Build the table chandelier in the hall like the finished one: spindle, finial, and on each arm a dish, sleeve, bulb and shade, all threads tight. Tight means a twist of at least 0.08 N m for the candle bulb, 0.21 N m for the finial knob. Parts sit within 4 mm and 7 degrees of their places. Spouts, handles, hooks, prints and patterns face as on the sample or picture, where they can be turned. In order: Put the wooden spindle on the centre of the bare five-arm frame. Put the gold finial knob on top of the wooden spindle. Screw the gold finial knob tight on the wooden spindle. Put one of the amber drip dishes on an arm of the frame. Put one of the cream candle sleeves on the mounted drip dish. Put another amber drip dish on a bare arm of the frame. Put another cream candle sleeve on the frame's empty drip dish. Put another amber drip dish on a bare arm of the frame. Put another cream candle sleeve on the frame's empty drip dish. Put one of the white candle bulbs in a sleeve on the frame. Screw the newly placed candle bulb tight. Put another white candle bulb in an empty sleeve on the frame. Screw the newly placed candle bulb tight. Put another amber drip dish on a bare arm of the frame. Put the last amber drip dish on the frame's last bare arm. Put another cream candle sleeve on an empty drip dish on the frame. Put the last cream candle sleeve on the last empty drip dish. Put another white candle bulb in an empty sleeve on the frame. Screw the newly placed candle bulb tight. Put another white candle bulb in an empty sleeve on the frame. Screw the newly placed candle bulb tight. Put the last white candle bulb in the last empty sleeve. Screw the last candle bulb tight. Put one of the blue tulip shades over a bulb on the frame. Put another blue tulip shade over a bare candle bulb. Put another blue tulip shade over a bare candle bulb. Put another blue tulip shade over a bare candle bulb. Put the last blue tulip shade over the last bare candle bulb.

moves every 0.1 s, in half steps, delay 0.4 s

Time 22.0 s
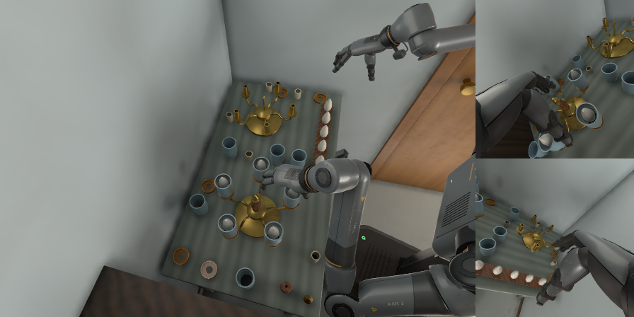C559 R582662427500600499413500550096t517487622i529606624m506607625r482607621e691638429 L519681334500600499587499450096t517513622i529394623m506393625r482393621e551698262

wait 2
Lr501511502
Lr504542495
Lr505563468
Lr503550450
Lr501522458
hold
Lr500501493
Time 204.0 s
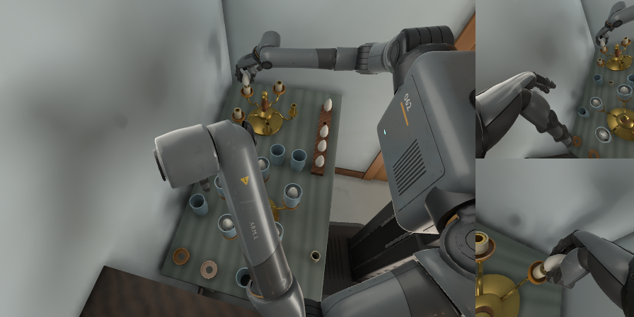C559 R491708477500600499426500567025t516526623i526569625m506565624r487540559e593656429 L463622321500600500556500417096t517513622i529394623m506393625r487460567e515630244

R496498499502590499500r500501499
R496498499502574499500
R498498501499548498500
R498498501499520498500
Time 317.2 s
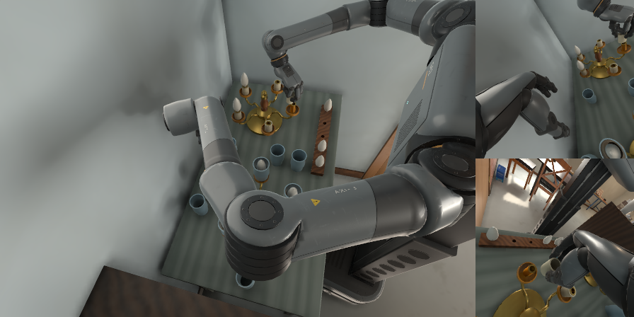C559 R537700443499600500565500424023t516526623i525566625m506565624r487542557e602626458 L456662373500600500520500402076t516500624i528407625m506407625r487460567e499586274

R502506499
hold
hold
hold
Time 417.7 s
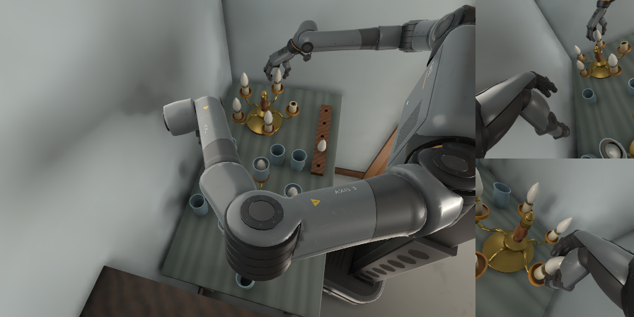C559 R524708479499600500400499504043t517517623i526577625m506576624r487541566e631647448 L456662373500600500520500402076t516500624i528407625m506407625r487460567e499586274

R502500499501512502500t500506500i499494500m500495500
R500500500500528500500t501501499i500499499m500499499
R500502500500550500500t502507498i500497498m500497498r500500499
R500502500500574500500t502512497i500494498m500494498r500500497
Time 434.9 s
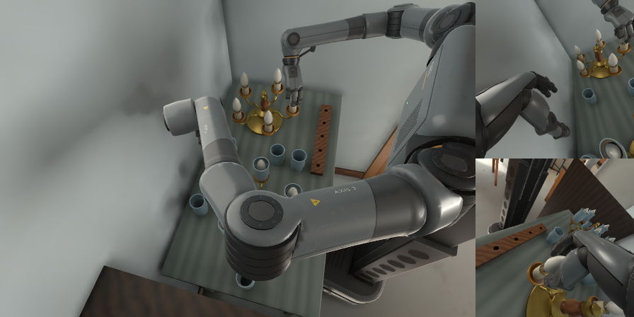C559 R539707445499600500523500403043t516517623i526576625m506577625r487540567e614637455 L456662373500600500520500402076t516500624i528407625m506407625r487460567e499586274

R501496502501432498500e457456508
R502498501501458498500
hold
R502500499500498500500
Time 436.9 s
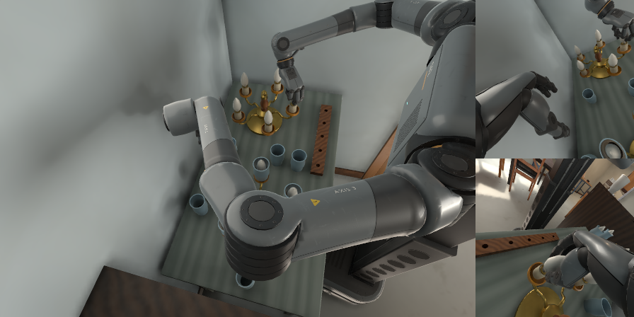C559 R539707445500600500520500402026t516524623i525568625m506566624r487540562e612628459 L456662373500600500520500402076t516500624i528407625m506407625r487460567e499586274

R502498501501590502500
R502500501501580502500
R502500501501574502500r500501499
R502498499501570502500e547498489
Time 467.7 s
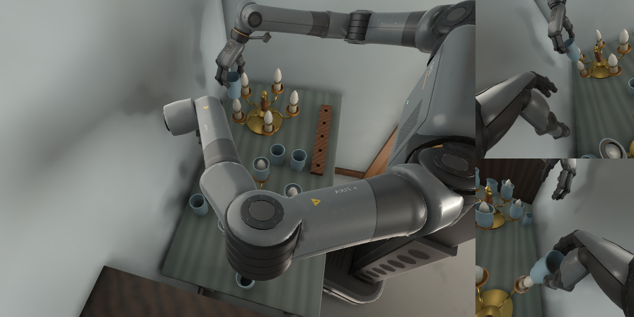C559 R480672440500600500425499434045t517517623i526578625m506578624r487542557e583634447 L456662374500600500520500402076t516500624i528407625m506407625r487460567e499586274

hold
hold
hold
R502520499498500501500
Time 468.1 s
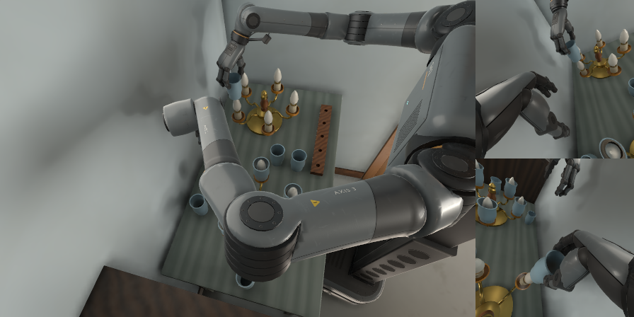C559 R480674440500600500425500434045t517517623i526578625m506578624r487542557e583634446 L456662373500600500520500402076t516500624i528407625m506407625r487460567e499586274

R504542501494500502500
R504558501
R502564501
R500568500
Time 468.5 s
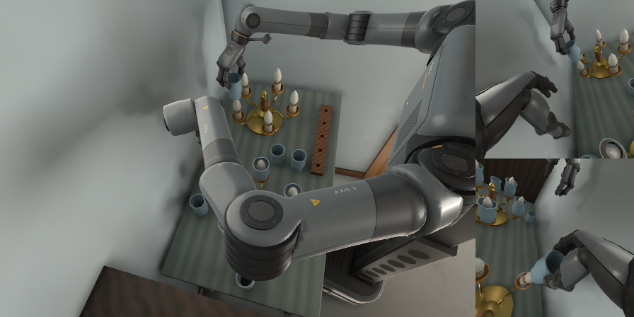C559 R480676440500600499425499434045t517517623i526578625m506578624r487542557e583635446 L456662373500600500520500402076t516500624i528407625m506407625r487460567e499586274

R500566500
R500558500
R502550499
R502534499
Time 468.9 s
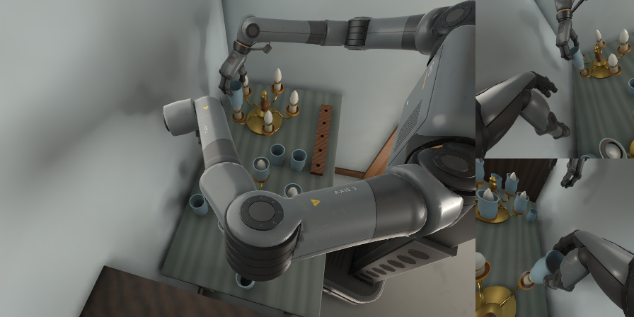C559 R480690440499600497425498434045t517517623i526578625m506578624r487542557e583639443 L456662373500600500520500402076t516500624i528407625m506407625r487460567e499586274

R502522499
R500510500
R500506500
hold
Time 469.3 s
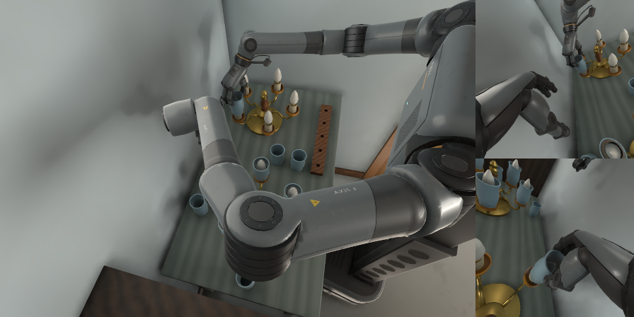C559 R480701440499600497425498434045t517517623i526578625m506578624r487542557e582642440 L456662373500600500520500402076t516500624i528407625m506407625r487460567e499586274

hold
hold
R500500500
R499504498
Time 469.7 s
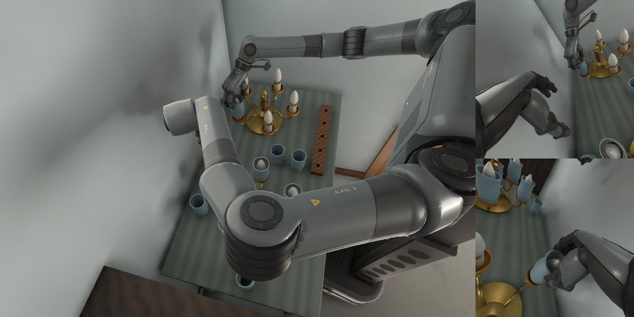C559 R480703440499600497425498434045t517517623i526578625m506578624r487542557e582643439 L456662373500600500520500402076t516500624i528407625m506407625r487460567e499586274

R499512498
R500518500499500498500
R500516500
R500508500
R500504500
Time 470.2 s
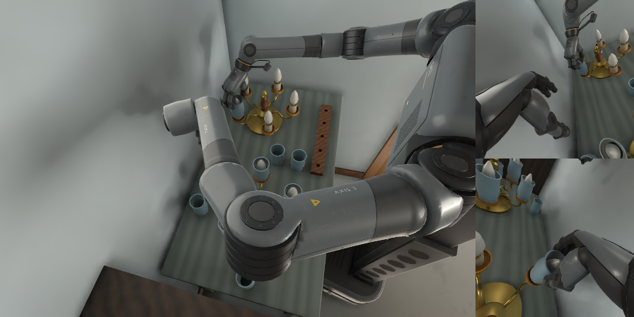C559 R480703440499600497425497434045t517517623i526578625m506578624r487542557e581643439 L456662373500600500520500402076t516500624i528407625m506407625r487460567e499586274

hold
Rt500516498r500501500
hold
Rt500512498i500494499m500494499
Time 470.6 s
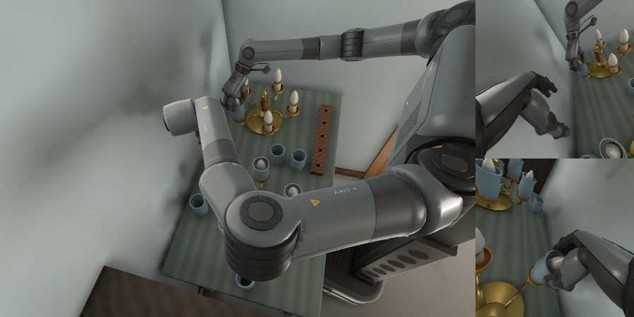C559 R480707440500600497425498434045t517517623i526578625m506578624r487542557e580643438 L456662373500600500520500402076t516500624i528407625m506407625r487460567e499586274

Rt501504500i500498500m500498500
Rt501500500i500501500m500501500r500499500
Rt501499500i500502500m500501500
Rt500499500i500502500m500502500
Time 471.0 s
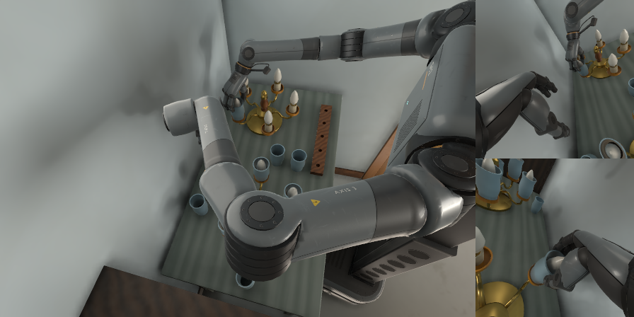C559 R480707440500600497425498434045t516517624i526578625m506578625r486543557e580643438 L456662373500600500520500402076t516500624i528407625m506407625r487460567e499586274

Rt500498500i500502500m500502500
Rt500494500i500505500m500506500r500500501
Rt500489500i501510500m500510500r500499505
Rt500488500i501511500m500511500r500499505
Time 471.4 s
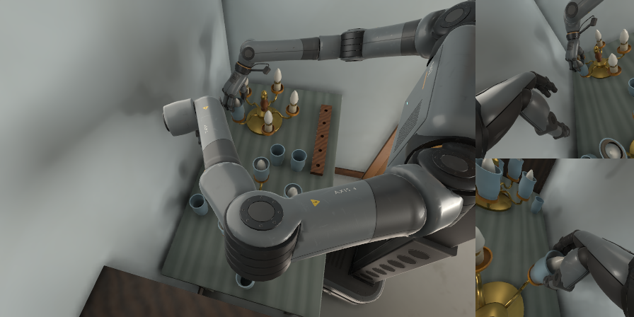C559 R480707440500600497425498434048t517515624i527580625m506580625r487542557e580643438 L456662373500600500520500402076t516500624i528407625m506407625r487460567e499586274

Rr500499505
Rr500499505
Rr500499504
R502496499r500500503
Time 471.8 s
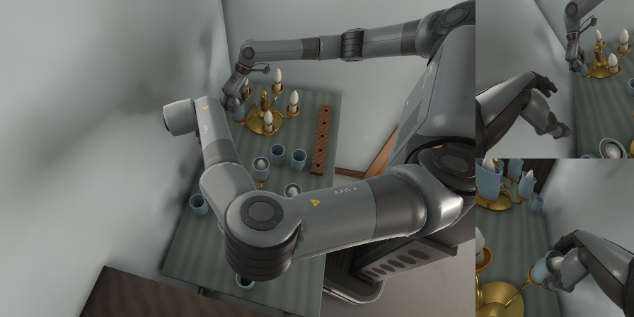C559 R480707440500600497425498434065t517507624i527588625m506588625r487541560e580643438 L456662373500600500520500402076t516500624i528407625m506407625r487460567e499586274

R502474499
R502452499
R508436491500502500500e526490526
R519434478500506500500e541494532
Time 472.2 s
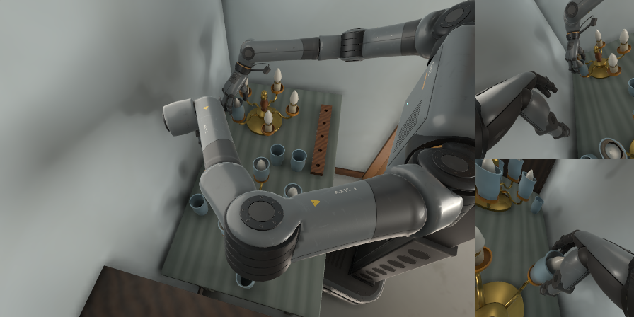C559 R480707440500600497425498434076t516501624i528593625m506593625r487540566e580643438 L456662373500600500520500402076t516500624i528407625m506407625r487460567e499586274

R541450455500512500500e565514529
R561468430500518500500
R575480414502522499500
R579486406502522499500
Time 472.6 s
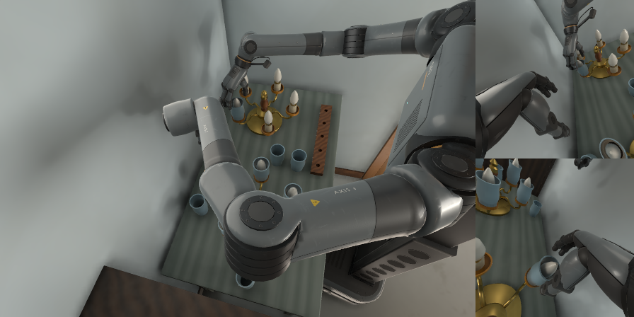C559 R481696439500600497424498435076t516501624i528593625m506593625r487541567e586642443 L456662373500600500520500402076t516500624i528407625m506407625r487460567e499586274

R578500409500522500500
R572520417500520500500
R558554429499516498500
R549584440499514498500
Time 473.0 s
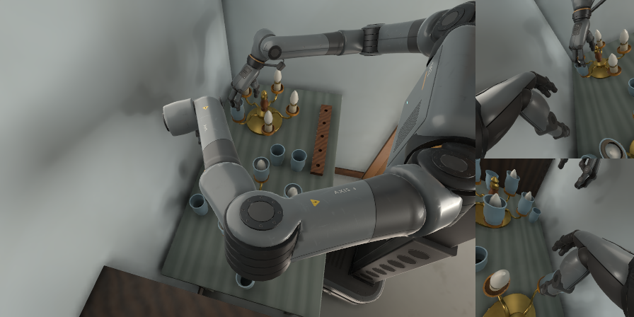C559 R497688421499600499414499448076t516501624i528593625m506593625r487541567e605648446 L456661373500600500520500402076t516500624i528407625m506407625r487460567e499586274

R545600447500514500500
R542602452502512499500
R533588461502508499500
R520568475500506500500
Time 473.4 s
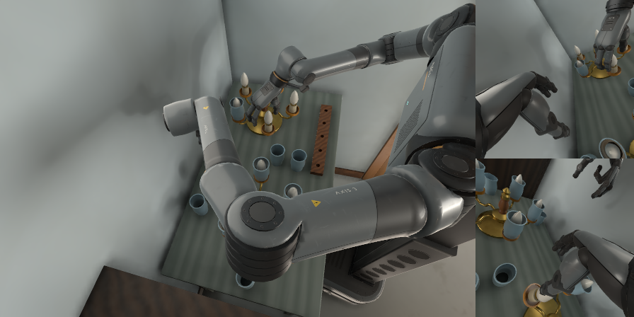C559 R510696407500600499409499459076t516501624i528593625m506593625r487541567e619657440 L456661373500600500520500402076t516500624i528407625m506407625r487460567e499586274

R511546488
R505528496
R502514499
R500506500
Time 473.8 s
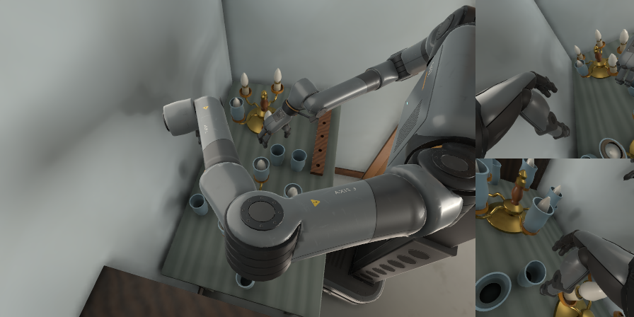C559 R518716397500600500406500467076t516501624i528593625m506593625r487541567e626664431 L456661373500600500520500402076t516500624i528407625m506407625r487460567e499586274

hold
R499500498
hold
hold
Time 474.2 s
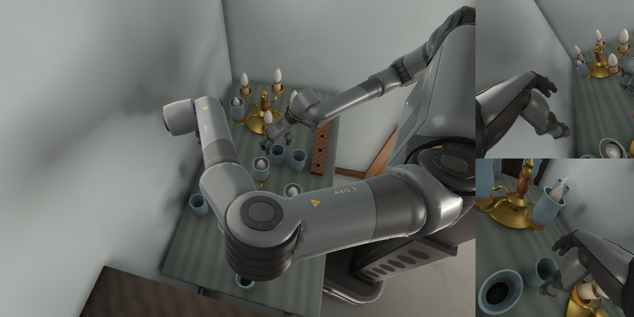C559 R519722396500600500405500468076t516501624i528593625m506593625r487541567e627665430 L456662373500600500520500402076t516500624i528407625m506407625r487460567e499586274

hold
hold
R504518499
R506534498
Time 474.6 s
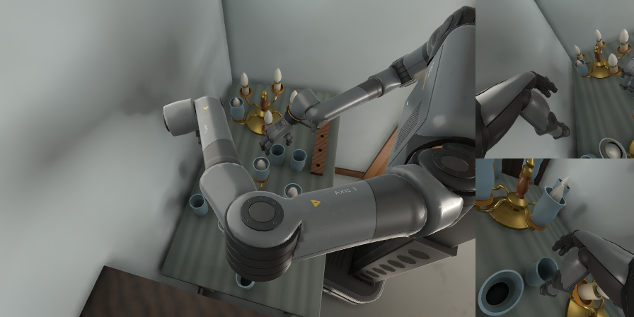C559 R519722396500600500405500468076t516501624i528593625m506593625r487541567e627665430 L456662373500600500520500402076t516500624i528407625m506407625r487460567e499586274

R504536499
R501528502
R501518502
R500510500
R500506500
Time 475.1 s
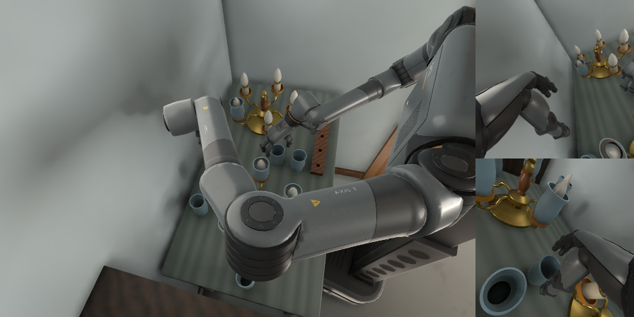C559 R519728396500600500405500468076t516501624i528593625m506593625r487541567e627666428 L456662373500600500520500402076t516500624i528407625m506407625r487460567e499586274

hold
hold
hold
Rt500505500i499494500m500495500
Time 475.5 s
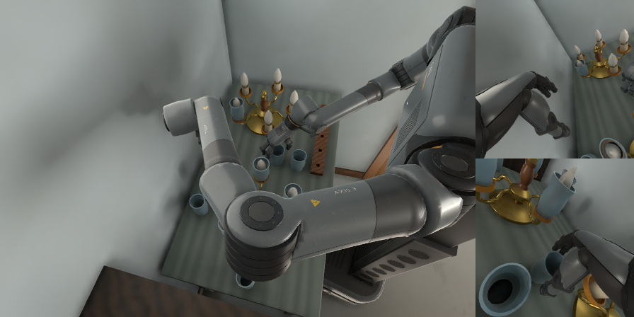C559 R519731396500600500405500468076t516501624i528593625m506593625r487541567e627666427 L456662373500600500520500402076t516500624i528407625m506407625r487460567e499586274

Rt500510500i499489500m500489500
Rt500511500i499488500m500488500
Rt500511500i499488500m500488500
Rt500510500i499490500m500489500
Rt500509500i500495500m500495500
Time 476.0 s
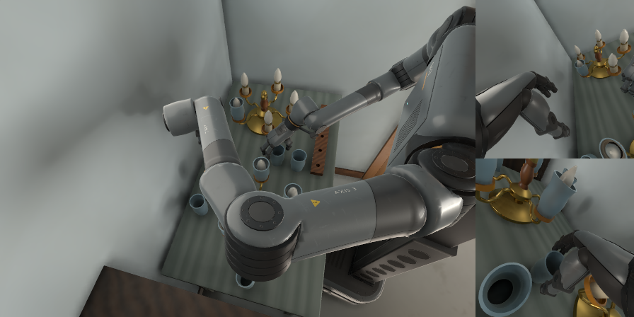C559 R519731396500600500405500468066t517505624i527587625m506588625r487541567e627666427 L456662373500600500520500402076t516500624i528407625m506407625r487460567e499586274

Rt501500500i500499500m500499500
Rt501507499i500496499m500497498r500500498
Rt501513498i499493499m500494498r500500497
Rt501515498i499492499m500493498r500500497
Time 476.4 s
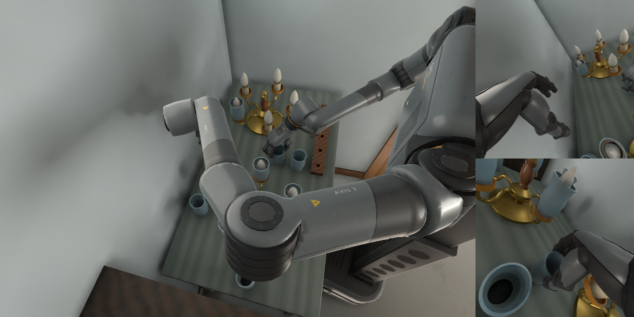C559 R519731396500600500405500468047t516514624i526577625m506576625r487541567e627666427 L456662373500600500520500402076t516500624i528407625m506407625r487460567e499586274

R500484500t501517497i499490498m500491498r500500497
R500460500r500500497
R500430500i499490499r500500497
R500398500r500500497
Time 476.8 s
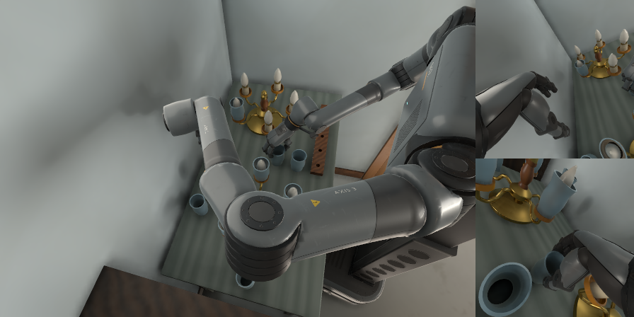C559 R519731396500600500405500468045t516515624i526576625m506576624r487541563e627666427 L456662373500600500520500402076t516500624i528407625m506407625r487460567e499586274

R497380505
R494374514r500501497
R490374524
R488376531e470472534
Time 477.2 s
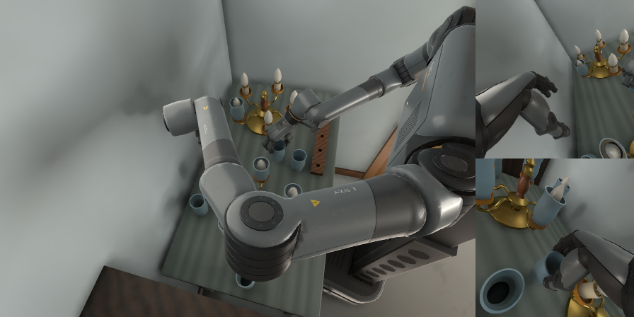C559 R519713397499600500405499468045t516514623i526576625m506575624r487541560e627664431 L456662373500600500520500402076t516500624i528407625m506407625r487460567e499586274

R485382536r500501499
R483394540
R476416559
R468448582
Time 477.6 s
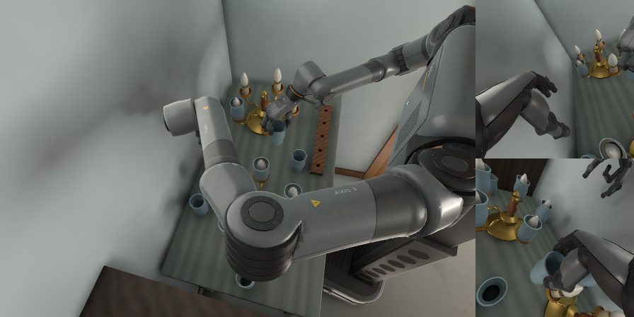C559 R517686402500600500405499468045t516514623i526576625m506575624r487542557e623658439 L456662373500600500520500402076t516500624i528407625m506407625r487460567e499586274

R461472603
R456486615500502500500
R454492620
R456494619
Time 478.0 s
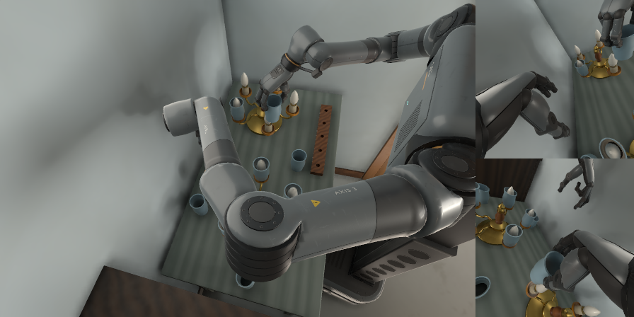C559 R511670417500600500405500468045t516514623i526576625m506575624r486542557e617651446 L456662373500600500520500402076t516500624i528407625m506407625r487460567e499586274

R456494619
R455492617
R457492617
R458494614
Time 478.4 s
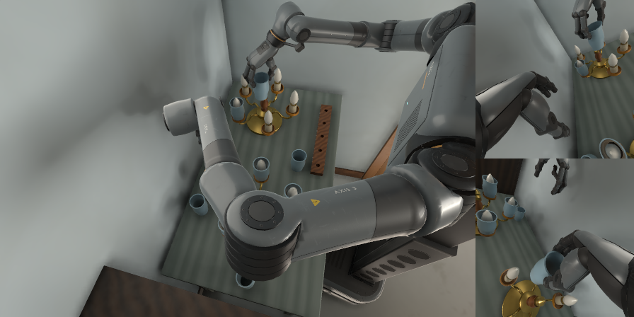C559 R502669440500600499405500468045t516514623i526576625m506575624r486542557e610644450 L456662373500600500520500402076t516500624i528407625m506407625r487460567e499586274

R465504595
R475520566
R486528537
R494524516
